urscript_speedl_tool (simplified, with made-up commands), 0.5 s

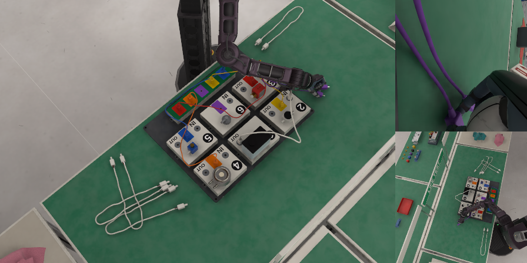R 407 1472 880, 53 77 -36, 38 17 91, 4, tips 13 27 104, 13 52 105, 6 37 60, -8 34 54, -18 33 48. Base. Camera 1486, -5 90 44, 100 5 0

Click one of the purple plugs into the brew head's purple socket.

speedl(in_tool([-0.035, -0.010, -0.043, 0.01, 0.00, 0.00]), a=5)
rq_move(255)
set_thumb([0.000, 0.010, -0.003])
set_index([0.001, -0.009, -0.004])
set_middle([0.000, 0.000, -0.006])
set_ring([0.000, 0.000, -0.004])
set_little([-0.001, 0.002, -0.007])
set_base([0.000, 0.000, 0.000])
